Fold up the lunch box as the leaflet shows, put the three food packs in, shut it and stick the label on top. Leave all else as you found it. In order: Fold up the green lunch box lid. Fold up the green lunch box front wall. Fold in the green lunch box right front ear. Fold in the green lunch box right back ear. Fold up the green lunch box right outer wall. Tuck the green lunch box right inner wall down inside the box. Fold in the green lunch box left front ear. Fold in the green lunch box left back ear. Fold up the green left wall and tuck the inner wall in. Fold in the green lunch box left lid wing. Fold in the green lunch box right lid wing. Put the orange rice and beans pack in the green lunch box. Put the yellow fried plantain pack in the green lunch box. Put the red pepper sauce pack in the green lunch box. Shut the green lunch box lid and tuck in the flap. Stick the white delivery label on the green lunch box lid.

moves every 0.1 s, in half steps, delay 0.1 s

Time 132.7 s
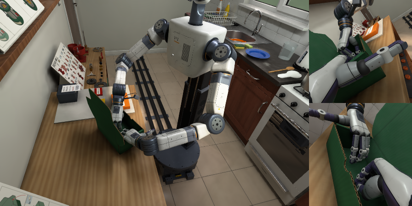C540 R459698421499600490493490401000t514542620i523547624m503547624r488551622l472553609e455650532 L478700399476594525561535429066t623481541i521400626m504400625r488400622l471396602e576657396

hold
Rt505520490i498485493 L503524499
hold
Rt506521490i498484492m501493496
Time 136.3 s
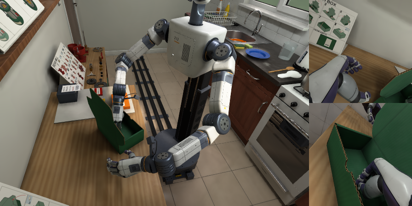C540 R459698421499600490493490401000t511544619i519545623m504548624r488551622l472553609e454649532 L467672357446548569580502560065t515493624i521414625m504414625r488413622l473410609e578649388

Rt506516492i500490495m500495498 L442502548503514499500
Rt504508496i500495497m500497499 L466502533
Rt503500500i501500500m500500501
Rt502492502i502505502m500503502
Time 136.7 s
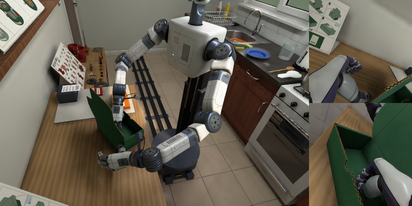C540 R459698421499599490493490401000t512543620i521545623m504548623r488551622l472553609e454650532 L458672365450546573583501556065t515493624i521414625m504414625r488413622l473410609e568648390

Rt501491502i502505502
Rt501492502
Rt502497501i501504502m499502502 L497502498
Rt503511497i500496499m500498500 L501502498
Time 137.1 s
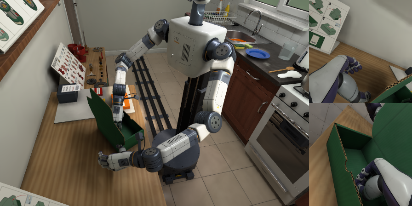C540 R459698421499600490493490401000t512538620i522545623m504548624r488551622l472553609e454649532 L458672365450547573583501556065t515493624i521414625m504414625r488413622l473410609e568648390

Rt505523490i498490495m500495498 L512502503
Rt506526488i498488493m501494497 L523502508
L528502516500498500500
Ri501488493 L526504519500496500500
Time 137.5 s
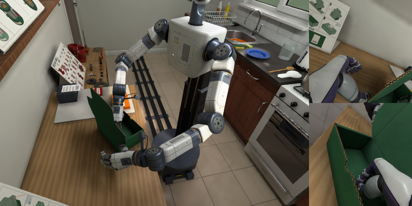C540 R459698421499600490493490401000t511543620i519545623m503548623r488551622l472553609e454649532 L461672366450547573583501556064t515493624i521414625m504414625r488413622l473410609e572650390

Rm501493497 L521504523500494500500
Rt508522490i500487493 L517502525500494500500
L510498528500494500500
Rt507520490i501489494m501494497 L506492530501494498500t501505500e534504499
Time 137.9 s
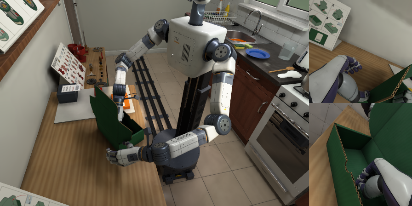C540 R459698421499600490493490401000t511544620i520545623m503548623r488551622l472553609e454649532 L466672371447547570580501560060t513489624i521414625m504414625r488413622l473410609e583654392

Rt505512494i500493497m501497499 L501486532503494499500t503506501e531500496
Rt504504498i501498500m500499501 L500486526t504507501
Rt503495501i503503502m500502502 L496492517500498500500t505507501
Rt502490502i502506502m499503502 Lt505507500
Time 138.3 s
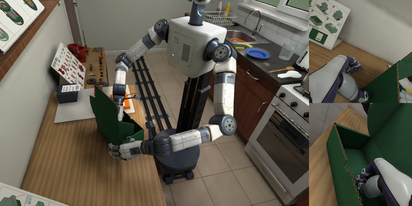C540 R459698421499600490493490401000t512543620i521544623m503548623r488551622l472553609e454650532 L467670375445547569578501562063t512491625i521414625m504414625r488413622l473410609e587654391

Rt501492502 L496502502t505506500
R498502499500500500500 L498502499t505505500
Rt501494502 L498502499500500500500
hold
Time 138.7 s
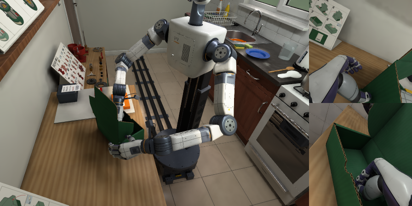C540 R459698421499599490493490401000t512535621i522546624m503550624r488551622l472553609e454650532 L467670375445547569578501562068t517496625i521414625m504414625r488413622l473410609e587653391

Rt501499501m500501501 Lt502501499
Rt502499501i500504501m501501501 Lt502500499
Rt502502500i500502500m501500500 Lt501499499
R501514503501500498500t504516495i499495497m501496498 L496502502t501498500
R501524506504500498500t505528488i498488494m501492496 L495502504501498498500
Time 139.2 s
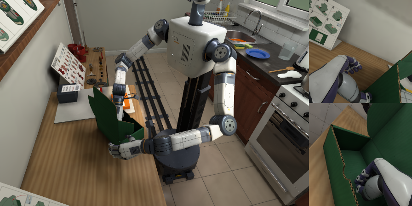C540 R459698421498599490493490401000t513535622i521546624m504550625r488551622l472553609e454649532 L467670375445547569578501562068t517496624i521414625m504414625r488413622l473410609e587653391

R501528506t506530486i498488493m501492496 Lt500498500
Rt506526488
R498526506503502499500i499487493m501493497 L496504499t501498501
Ri499487493 Lt501498501
